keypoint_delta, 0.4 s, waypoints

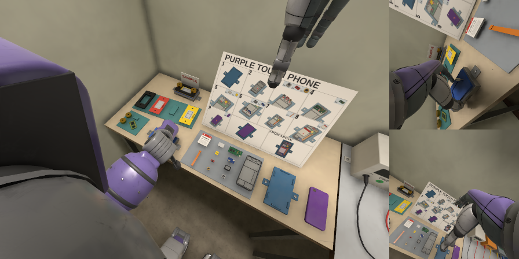R 134 142 226, 0 100 0, 50 0 87, 96, tips 15 -12 123, 21 106 124, 4 106 125, -13 107 122. L -127 572 347, -48 83 27, -49 0 -87, 38, tips 14 -11 125, 14 -82 126, 6 -45 63, -10 -43 56. Base. Head 30 56. Camera 600, 0 83 56, 100 0 0

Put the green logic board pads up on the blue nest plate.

L500499500498500496502500504t500504500i500496500m500502509r500502509 E500499
